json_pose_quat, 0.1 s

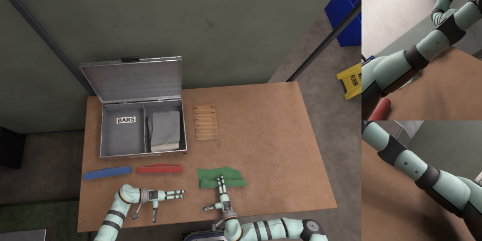R 491 -3 819, 47 18 -87, 88 -13 45, 81, tips 103 3 28, 22 121 81, 4 131 83. L 484 230 876, -18 -50 -85, -15 87 -47, 81, tips 103 -4 28, 23 -121 81, 4 -129 85. Base. Camera 489 180 1891, 34 -4 -94, -9 -100 0
{"right": {"position": [0.491, -0.003, 0.819], "rotation": [0.093, 0.713, 0.651, 0.242], "gripper": 0.081, "thumb": [0.103, 0.003, 0.028], "index": [0.022, 0.121, 0.081], "middle": [0.004, 0.131, 0.083]}, "left": {"position": [0.484, 0.230, 0.876], "rotation": [0.108, 0.050, -0.960, 0.252], "gripper": 0.081, "thumb": [0.103, -0.004, 0.028], "index": [0.023, -0.121, 0.081], "middle": [0.004, -0.129, 0.085]}, "base": [0.000, 0.000, 0.000]}

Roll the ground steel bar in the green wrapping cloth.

{"right": {"position": [0.504, -0.004, 0.816], "rotation": [0.090, 0.714, 0.652, 0.240], "index": [0.022, 0.120, 0.082], "middle": [0.003, 0.129, 0.085]}, "left": {"position": [0.484, 0.230, 0.875], "index": [0.023, -0.120, 0.081], "middle": [0.004, -0.129, 0.086]}}
